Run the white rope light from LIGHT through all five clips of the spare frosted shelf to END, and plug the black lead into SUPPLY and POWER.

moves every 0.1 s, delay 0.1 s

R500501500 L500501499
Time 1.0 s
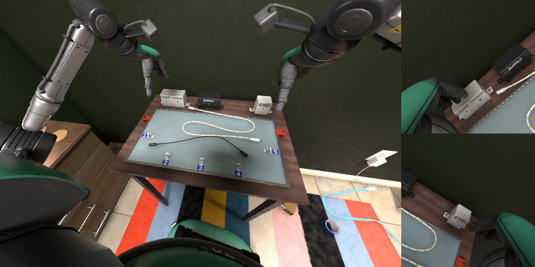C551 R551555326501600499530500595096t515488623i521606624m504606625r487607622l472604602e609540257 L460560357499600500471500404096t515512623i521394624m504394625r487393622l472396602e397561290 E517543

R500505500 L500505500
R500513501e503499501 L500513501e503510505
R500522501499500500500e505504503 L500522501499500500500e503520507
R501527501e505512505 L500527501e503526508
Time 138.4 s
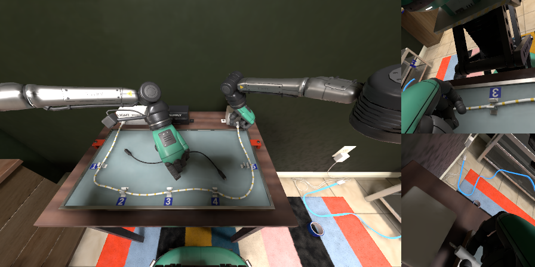C546 R542604357479598500598521499000t520535606i519557607m506545563r490543556l478541551e577531292 L479592301499600500444500583020t517478607i517429608m506457574r490460566l479460559e401526280 E500535

R500501500
hold
R500501500500500500500t500517491 L501502500
R500501500500498500500 L511503501500497499500
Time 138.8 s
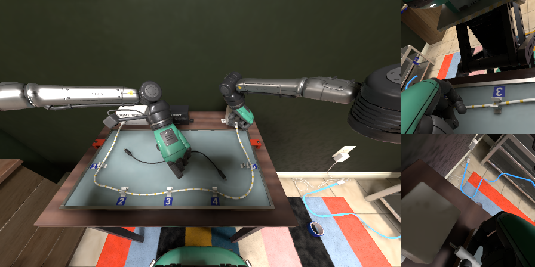C546 R542604357479598500598521500000t520535606i519557607m506545563r490543556l478541551e577531292 L479592302500600500443500582020t517478607i517429608m506457574r490460566l479460559e401526281 E500535

R501501502500495500500 L524503502500492500500
R501502504501493500500 L537504502500488500500
R501502504501493500500 L546506503500485500500e524494514
R501501504500495500500 L549507503500484500500
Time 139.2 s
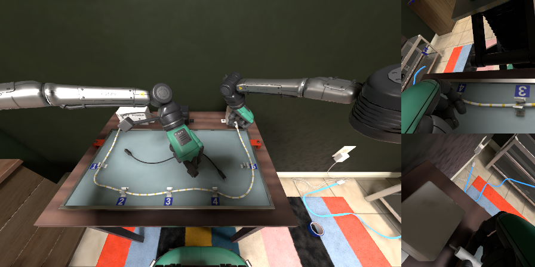C546 R542604358479598499598521507000t519535606i519557607m506545563r490543556l478541551e577531292 L491593303500600500433500574020t517478607i517429608m506457574r490460566l479460559e406526284 E500535

R501500504500498500500 L549506503501484500500
R500501504 L550506503501484500500
R499501504 L550506504501483499500
R500501503 L550507504501483499500
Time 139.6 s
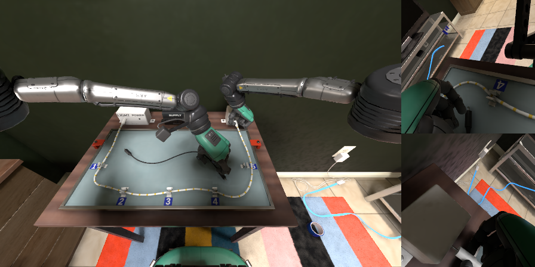C546 R542604360479598498597521510000t518536606i519557607m506545563r490543556l478541551e577531292 L512595304499600499418500557020t517478607i517429608m506457574r490460566l479460559e419525290 E500535

R500501503 L549507504501483500500
R500501503 L549506503501484500500
R500501503 L548506503501484499500
L542505503501486499500
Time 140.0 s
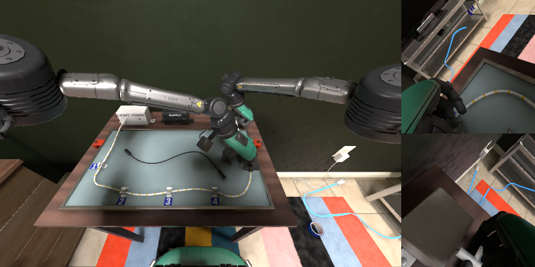C546 R542604361479598498597521510000t518536606i519557607m506545563r490543556l478541551e575532293 L532598306499600499407499536020t517478607i517429608m506457574r490460566l479460559e434524294 E500535

R499501502 L532504503501489499500
L518503502
L506502501501498500500
hold
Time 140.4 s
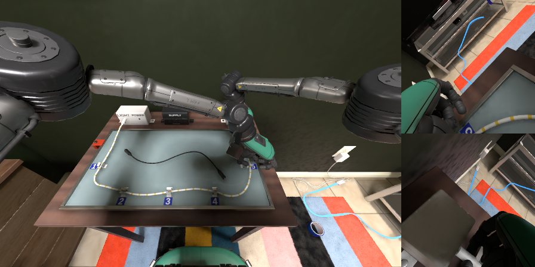C546 R542604362479598498597521510000t518536606i519557607m506545563r490543556l478541551e575532293 L544599307500600500403500524020t517478607i517429608m506457574r490460566l479460559e446522295 E500535

hold
hold
hold
L500510499500501500500t501495500i501505500
L500518498500502500500
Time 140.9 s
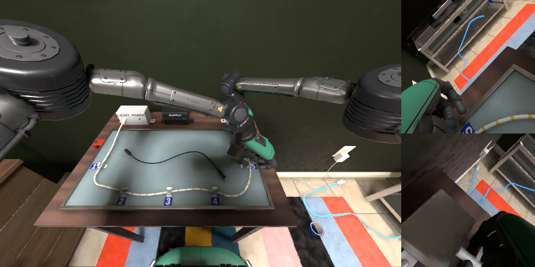C546 R542604361479598498597521510000t518536606i519557607m506545563r490543556l478541551e575532293 L544599307500600500403500523020t517478607i517429608m506457574r490460566l479460559e446522295 E500535

L500521498t500496500i500505500
L500517499500501499500t500498500i500505500
L500513499i501505500
L500509500500501500500t500498500i501505500
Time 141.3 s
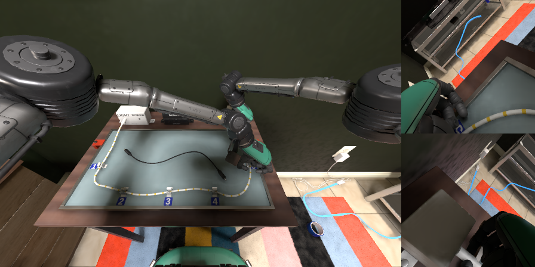C546 R542604361479598498597521510000t518536606i519557607m506545563r490543556l478541551e575532293 L544606306500600500403500525013t517473607i517434608m506457574r490460566l479460559e447526295 E500535

L500505500t500497500i501505500
Lt500496500i500505500
Lt500496500i500505500
Lt500496500i500506500
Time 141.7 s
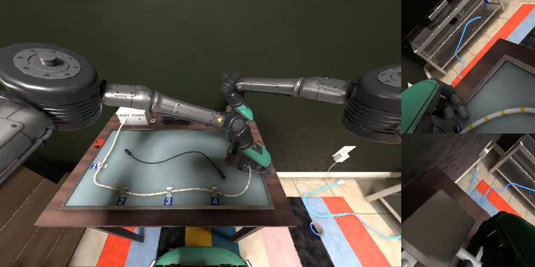C546 R542604362479598499597521510000t518536606i519557607m506545563r490543556l478541551e575532293 L544607306501600500403501526007t517470607i518439608m506457574r490460566l479460559e448527296 E500535

Li501506499
Lt500497500i501506499
Lt500497500i501505500
Lt500497500i500505500
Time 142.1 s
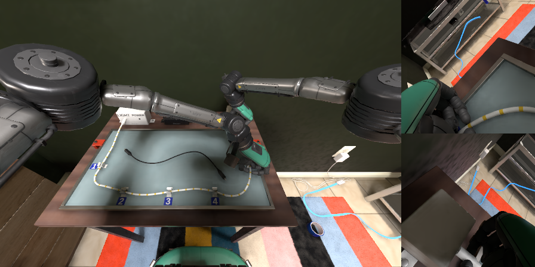C546 R542604361479598498597521510000t518536606i519557607m506545563r490543556l478541551e575532293 L544608306500600500403500526000t517466607i519444608m506457574r490460566l479460559e448528296 E500535

L499496500t500497500i500505500
L498490500500498500500t500496499i501505499
L494488500500489500500t500494499i501506498
L490492499500480501500t500498498i500502498
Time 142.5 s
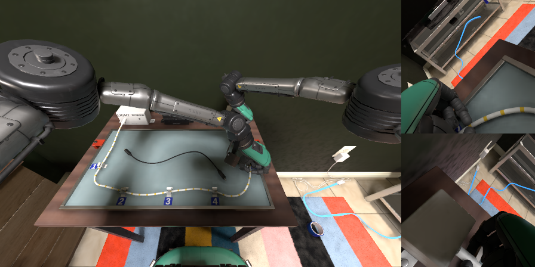C546 R542604361479598498597521510000t518536606i519557607m506545563r490543556l478541551e575532293 L544605306500600500403500525000t517464608i519448609m506457574r490460566l479460559e447526295 E500535

L491502498500483500500t501491494i502508494m500500499r500500499l500500499
L495511498500491500500t502484490i504515489m500500497r500500497l500500497
L498513499t502479486i503520485
L499511499i502519486m500500497r500500497
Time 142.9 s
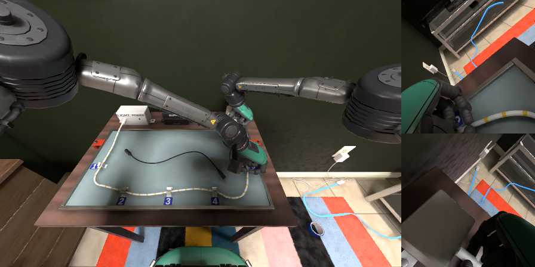C546 R542604362479598499597521510000t518536606i519557607m506545563r490543556l478541551e575532293 L541605306500600500400500504000t519463607i522448608m506457573r490460565l479460558e447515293 E500535

R500501501 L500507499m500500497r500500497l501499498
Lm500500497l501499498
Lm500500497r500500497l500499498
Lm500500497r500500497l500500498
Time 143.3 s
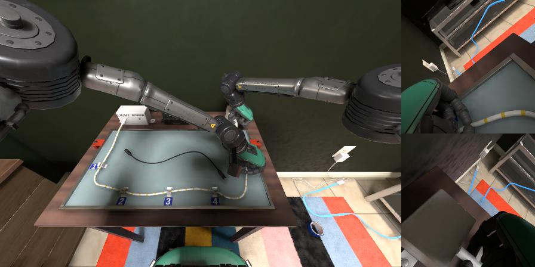C546 R542604361479598498597521510000t518536606i519557607m506545563r490543556l478541551e575532293 L541607305500600500400500504000t518462607i519448608m506457569r490460561l479460555e448516293 E500535

L500502500m500500497l500500498
R499501503 L500502501m500500497r500499498l500499498
R499501506 L500502503m500500497r500499498l500499498
R498501510 L500502505m500499498
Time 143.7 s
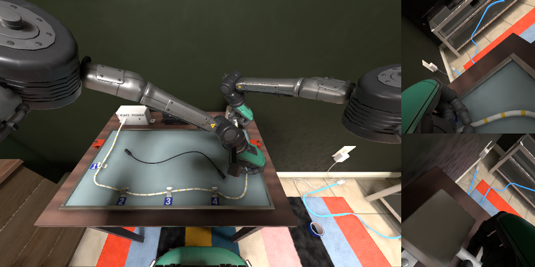C546 R542604362479598498597521510000t518536606i519557607m506545563r490543556l478541551e575532293 L541607305500600500400500504000t518462607i519448608m507457565r490460558l479459553e448516293 E500535

R498500512 L500502505r500499499
R498500512 L500502504m500499499
R498500511 L500502504r499498499
R498500510t504517489i504483489
